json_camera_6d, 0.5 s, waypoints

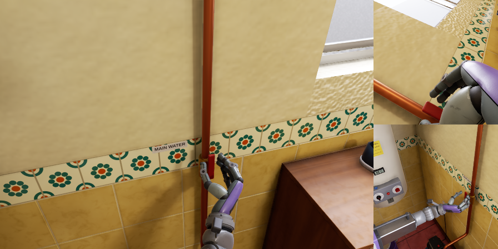R 69 96 705, -46 -75 47, 88 -34 33, 36, tips 15 20 122, 21 71 123, 4 71 123, -12 70 120, -28 78 107. Camera 1639, -2 -83 -56
{"arm": {"position": [0.069, 0.096, 0.705], "rotation": [0.088, -0.571, -0.816, 0.882, -0.336, 0.331], "gripper": 0.036, "thumb": [0.015, 0.020, 0.122], "index": [0.021, 0.071, 0.123], "middle": [0.004, 0.071, 0.123], "ring": [-0.012, 0.070, 0.120], "little": [-0.028, 0.078, 0.107]}}

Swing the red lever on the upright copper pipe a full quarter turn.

{"arm": {"position": [0.066, 0.090, 0.716], "rotation": [0.088, -0.573, -0.815, 0.882, -0.336, 0.331], "gripper": 0.021, "thumb": [0.015, 0.028, 0.122], "index": [0.021, 0.065, 0.123], "middle": [0.004, 0.062, 0.123], "ring": [-0.012, 0.059, 0.120], "little": [-0.028, 0.070, 0.108]}}
